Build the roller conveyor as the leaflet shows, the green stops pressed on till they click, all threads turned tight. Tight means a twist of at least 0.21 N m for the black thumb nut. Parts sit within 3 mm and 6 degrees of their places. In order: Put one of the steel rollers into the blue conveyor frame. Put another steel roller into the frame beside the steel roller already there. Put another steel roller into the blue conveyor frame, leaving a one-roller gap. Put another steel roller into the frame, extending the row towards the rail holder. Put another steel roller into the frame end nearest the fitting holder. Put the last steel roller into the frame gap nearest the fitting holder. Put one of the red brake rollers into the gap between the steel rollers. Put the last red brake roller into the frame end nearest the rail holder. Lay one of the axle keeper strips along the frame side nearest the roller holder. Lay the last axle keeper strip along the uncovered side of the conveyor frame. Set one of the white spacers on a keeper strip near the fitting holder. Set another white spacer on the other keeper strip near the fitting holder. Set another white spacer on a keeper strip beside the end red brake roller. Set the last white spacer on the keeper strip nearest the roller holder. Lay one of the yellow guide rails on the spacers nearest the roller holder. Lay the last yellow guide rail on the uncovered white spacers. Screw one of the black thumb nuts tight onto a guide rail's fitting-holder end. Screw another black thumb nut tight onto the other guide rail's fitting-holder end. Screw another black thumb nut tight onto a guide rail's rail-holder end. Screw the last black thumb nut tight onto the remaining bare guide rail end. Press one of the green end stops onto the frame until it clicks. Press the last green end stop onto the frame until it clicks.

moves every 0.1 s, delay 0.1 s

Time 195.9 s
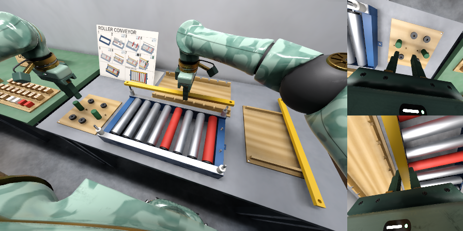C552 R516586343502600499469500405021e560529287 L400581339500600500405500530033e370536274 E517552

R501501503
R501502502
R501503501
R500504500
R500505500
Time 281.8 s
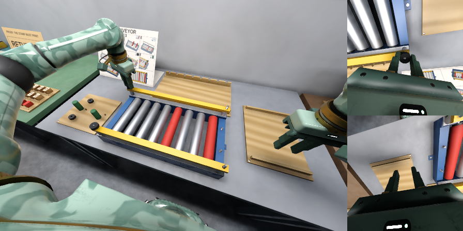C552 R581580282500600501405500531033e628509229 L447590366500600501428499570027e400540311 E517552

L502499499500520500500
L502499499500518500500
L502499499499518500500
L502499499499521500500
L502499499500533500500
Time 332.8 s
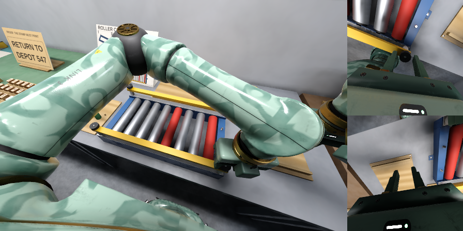C552 R581580282500600501405500531033e628509230 L540590272500600500600500510043e481524313 E517552

L499500500500446499500
L499499500500446500500
L500499499500446500500
L500499499500446500500
L499499500500446500500
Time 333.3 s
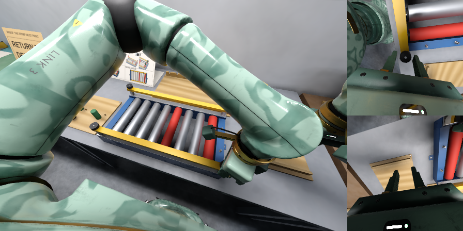C552 R581580282500600501405500531033e628509230 L540590272500600500543500590043e482510308 E517552

L499499500500446500500
L499499499500446499500
L500499499500446499500
L499500500500446500500
L500500500500447500500e504485486
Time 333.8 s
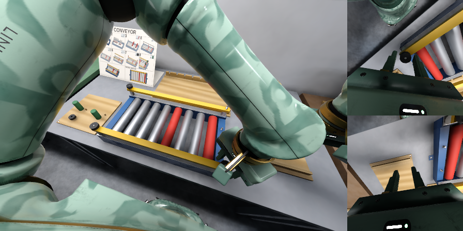C552 R581580282500600501405500531033e628509230 L540590272500600500444500583043e484497299 E517552

L500499500501454500460e501496496
L499499500500491500460
L500499500499533500468
L500499499500551500500
L500499499500555500500
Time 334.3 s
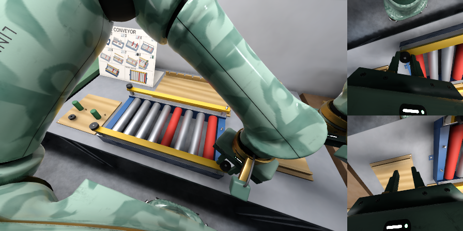C552 R581580282500600501405500531033e628509229 L539590272500600500449500586027e483502303 E517552

L500499499499555500500
L500499499499555500500
L501499499499556500500
L501499498499555501500
L501499498499555501500
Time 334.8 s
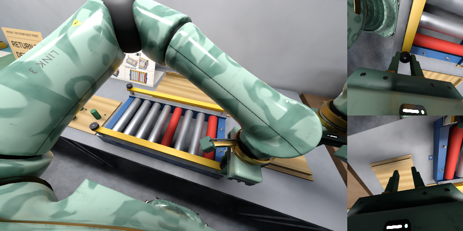C552 R581580282500600501405500531033e628509229 L539590273500600501548500588027e481516310 E517552

L501499498499554500500
L501499498499555500500
L501499497499555501500
L500499497499555501500
L500499497499554501500
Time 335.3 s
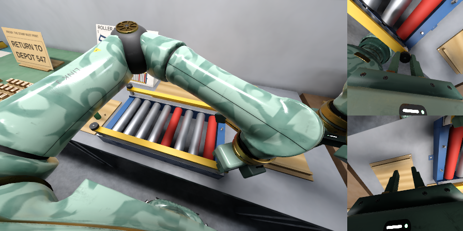C552 R581580282500600501405500531033e628509229 L539590273500600501600500504027e481528314 E517552

L500499497499555501500e500528502
L500499497499555501500
L500499497499555501500
L500499497499555501500
L500498497499554501500e502525497
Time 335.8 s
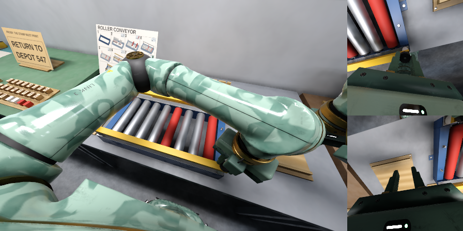C552 R581580282500600501405500531033e628509229 L540590273500600501555500416027e481542314 E517552

L500498498499554501500
L500498498500555501500
L500498498500555501500e503523493
L500498498500554501500e502518494
L500498499500551500500
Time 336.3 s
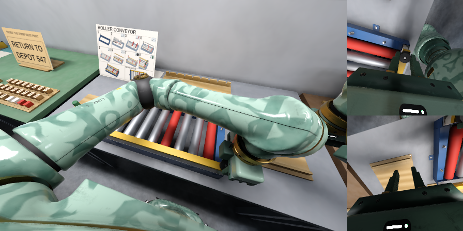C552 R581580282500600501405500531033e628509230 L539590272500600501456500410027e482555311 E517552

L500498499499532500500e501505499
hold
hold
L500498499500500500500
L500498499500496500516
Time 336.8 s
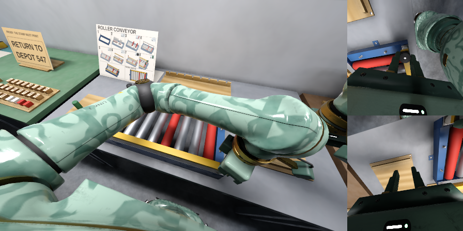C552 R581580282500600501405500531033e628509229 L540590272500600500433500426027e482556311 E517552

L500498499500475500500
L500498499500454500500e498481505
L499500500500445500500
L499500500500442499500
L499499500500443499500
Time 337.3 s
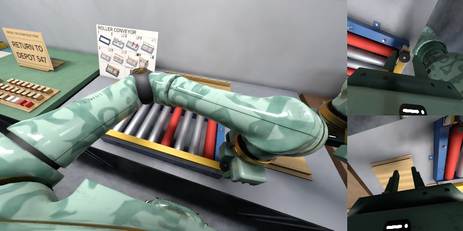C552 R581580282500600501405500531033e628509230 L540590272500600501507501400043e481546313 E517552

L499499499500443500500e499477503
L500500499500443500500
L500500500500442499500
L500499500500442499500
L499499500500443500500
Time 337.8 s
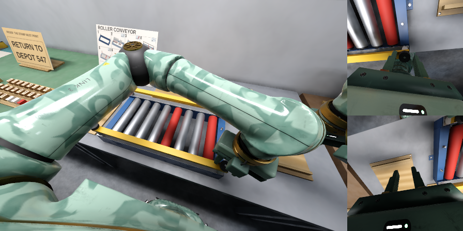C552 R581580282500600501405500531033e628509230 L540590272500600500592500460043e481532314 E517552

L499499499500443500500e500477497
L500499499500443499500
L500499500500442499500
L499499500500443500500
L499499499500443500500
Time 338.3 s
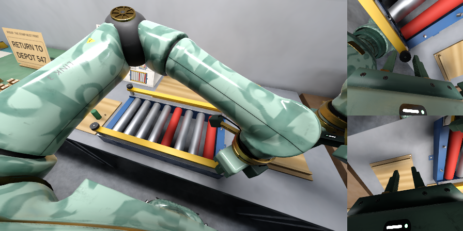C552 R581580282500600501405500531033e628509230 L540590272500600500578500563043e481518311 E517552

L499499499500443500500
L499499500500443500500
L500499500500443500500
L500500499500443500500
L500500500501442499500
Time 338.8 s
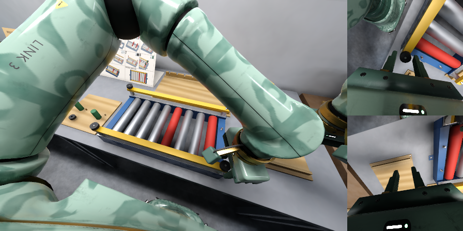C552 R581580282500600501405500531033e628509230 L540590272499600500480500598043e483504304 E517552

L499499500501443499500
L499499499500443500500e503482485
L500499499500442500500e501493494
L500499500500450499460e498502503
L500499500500490499460e496514513
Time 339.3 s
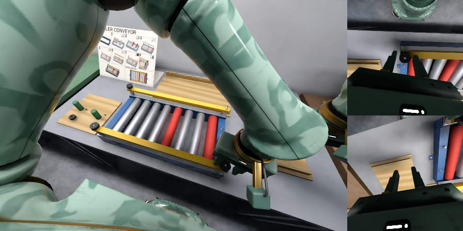C552 R581580282500600501405500531033e628509230 L540590272500600500405500532029e484496298 E517552

L499500499500532500471
L500500499500551500500
L500499499499555501500
L500499499499556501500
L500499499499555500500
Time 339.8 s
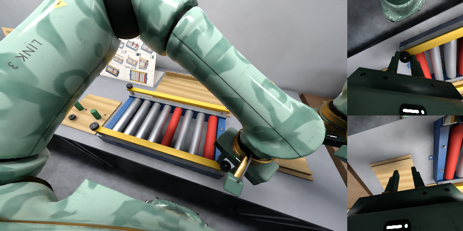C552 R581580282500600501405500531033e628509229 L539590272499600500450500587029e482506306 E517552

L501499499499555500500
L501499499499554500500
L501499498499555500500
L501499498499555500500
L501499498499555500500
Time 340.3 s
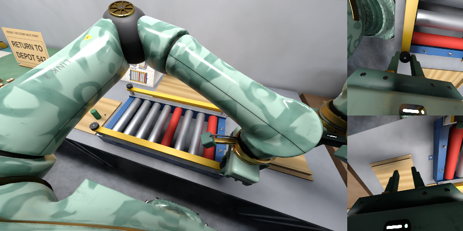C552 R581580282500600501405500531033e628509229 L539590273499600501558500582029e481522312 E517552

L501499498499555500500e498528506
L501499498499555500500
L501499497499555500500
L501499497499555500500
L500499497499555501500e501527500
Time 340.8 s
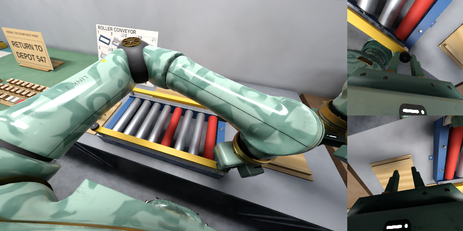C552 R581580282500600501405500531033e628509229 L540590273500600501600500503029e481533314 E517552

L500499497499555501500
L500499497499556501500
L500499497499555500500e502525496
L500499497499555500500
L500499498499555501500
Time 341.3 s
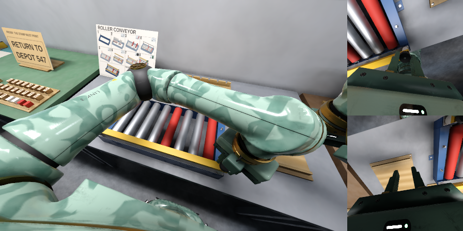C552 R581580282500600501405500531033e628509229 L539590273500600501546500411029e481549313 E517552

L500499498500555501500e503524493
L500499498500555500500e502517495
L500499498499552500500e500505499
L499500500500478500500e500496501
hold
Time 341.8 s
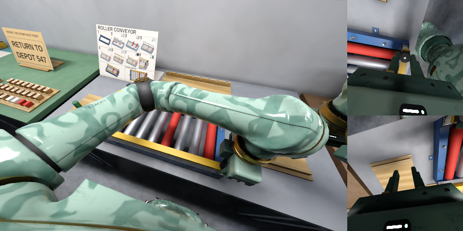C552 R581580282500600501405500531033e628509230 L540590273500600500487500401027e482554311 E517552

hold
hold
hold
L499500499500506500500
L499500499500512500500
